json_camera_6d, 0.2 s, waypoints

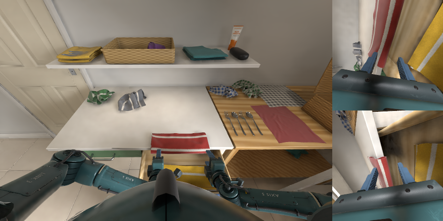R 213 241 597, 0 -22 97, 1 97 22, 54. L -36 238 600, -2 -23 97, 1 97 23, 54. Base. Head 0 43. Camera 1404, 0 -73 -68
{"right": {"position": [0.213, 0.241, 0.597], "rotation": [1.000, -0.013, -0.003, 0.014, 0.975, 0.223], "gripper": 0.054}, "left": {"position": [-0.036, 0.238, 0.600], "rotation": [1.000, -0.011, 0.020, 0.006, 0.972, 0.234], "gripper": 0.054}, "base": [0.000, 0.000, 0.000], "head": [0.000, 0.750]}

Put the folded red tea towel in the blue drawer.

{"right": {"position": [0.213, 0.227, 0.614], "rotation": [1.000, -0.005, -0.007, 0.007, 0.974, 0.225], "gripper": 0.054}, "left": {"position": [-0.036, 0.224, 0.616], "rotation": [1.000, -0.010, 0.018, 0.006, 0.973, 0.233], "gripper": 0.054}, "base": [0.000, 0.000, 0.000], "head": [0.002, 0.748]}
